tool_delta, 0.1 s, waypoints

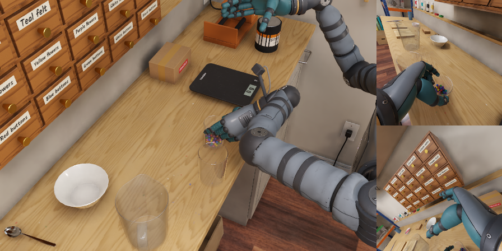R 135 511 902, -66 19 -73, -75 -14 64, 96, tips 15 -12 123, 21 106 124, 4 106 125, -13 107 122, -28 104 102. L 72 805 816, -50 71 50, 71 0 71, 41, tips 15 -8 125, 15 -85 126, 6 -44 74, -10 -40 66, -21 -40 59. Camera 883, -1 70 71, 100 1 0

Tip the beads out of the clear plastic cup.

R500500500500500500500 L499500500500500500498t501498500i500500500m500500500r500500500l500500501
